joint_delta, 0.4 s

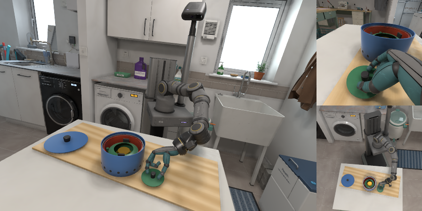R joints -27 77 -59 60 4 56 145, 631 -169 29, 53 -40 -75, -60 -80 0, 19, tips 13 17 104, 12 61 105, 5 36 62. Torso joints 544. Camera 1037 -278 422, -92 22 -33, 19 97 12

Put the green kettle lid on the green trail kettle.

R500500500500500499500493t499505500i500496500m500500501
